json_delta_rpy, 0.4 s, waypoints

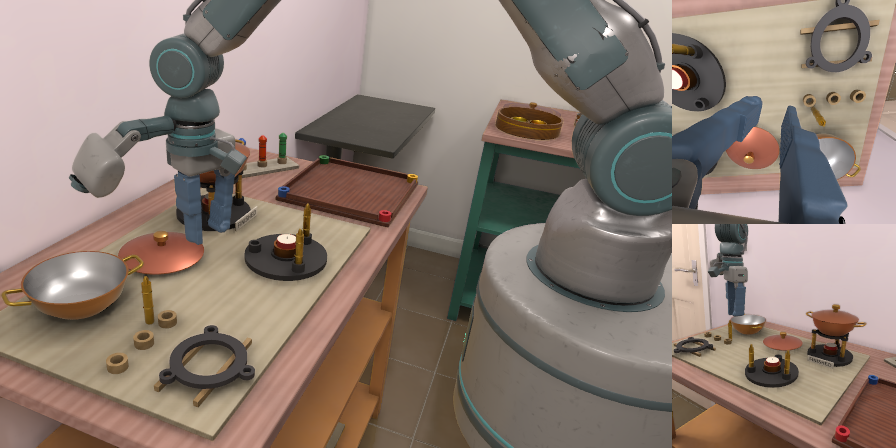R 553 216 148, -1 0 -100, 18 98 -1, 29. Camera 11 726 550, 45 -77 -46, -84 -54 8

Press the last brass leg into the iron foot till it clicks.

{"arm": {"position": {"x": 32.2, "y": 85.4, "z": -22.1}, "rotation": {"roll": 0.5, "pitch": -0.7, "yaw": 0.5}}}
